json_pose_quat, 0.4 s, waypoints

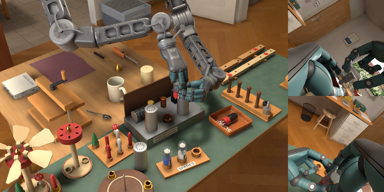R 516 144 1017, 0 0 -100, 99 13 0, 26, tips 15 24 124, 24 65 125, 6 66 125, -10 40 62. L 518 153 980, 0 -99 15, -100 -1 -8, 24, tips 15 -25 124, 24 -65 125, 6 -63 125, -10 -43 56. Base. Camera 1513 -232 1770, -77 19 -61, 27 96 -4
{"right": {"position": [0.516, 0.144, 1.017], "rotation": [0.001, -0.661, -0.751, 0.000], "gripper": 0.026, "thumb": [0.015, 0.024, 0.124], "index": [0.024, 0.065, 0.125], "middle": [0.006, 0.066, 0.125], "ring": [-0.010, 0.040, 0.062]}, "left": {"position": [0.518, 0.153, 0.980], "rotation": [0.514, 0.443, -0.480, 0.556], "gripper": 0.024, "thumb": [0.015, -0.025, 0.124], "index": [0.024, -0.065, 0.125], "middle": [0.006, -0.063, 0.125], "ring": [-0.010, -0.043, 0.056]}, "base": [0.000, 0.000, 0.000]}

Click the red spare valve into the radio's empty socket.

{"right": {"position": [0.517, 0.144, 1.016], "gripper": 0.011, "thumb": [0.016, 0.038, 0.121], "index": [0.023, 0.059, 0.124], "middle": [0.006, 0.059, 0.123], "ring": [-0.010, 0.041, 0.057]}, "left": {"position": [0.518, 0.173, 0.978], "rotation": [0.514, 0.444, -0.481, 0.555], "gripper": 0.032, "thumb": [0.015, -0.020, 0.124], "index": [0.024, -0.070, 0.125], "middle": [0.006, -0.068, 0.125]}}
